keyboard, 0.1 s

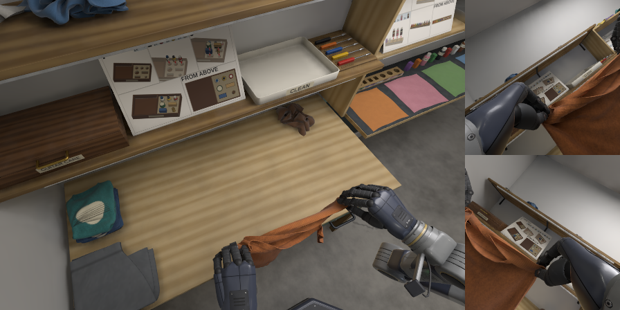R 266 573 239, -53 65 55, -45 -76 47, 0, tips 16 37 125, 22 51 126, 8 51 127, -12 47 122, -28 48 109. L 11 572 124, -6 64 76, 4 77 -64, 0, tips 12 -43 123, 22 -48 125, 1 -50 127, -13 -47 121, -28 -49 109. Base. Camera 1063, -1 84 55, 100 1 0

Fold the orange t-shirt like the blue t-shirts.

-
